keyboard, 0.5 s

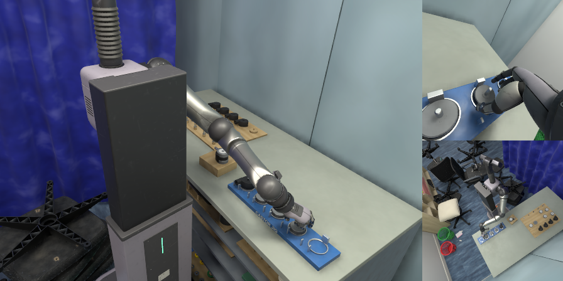R 306 710 717, 15 93 34, 91 0 -41, 37, tips 12 6 104, 12 75 105, 5 37 55, -9 36 49. Base. Camera 763, 2 51 86, 100 -4 0

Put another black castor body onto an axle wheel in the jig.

> d24 r48 w55 k5 q9 j2 z8 thumb 0 -5 0 index 0 5 0 middle 0 0 3 ring 1 -1 4
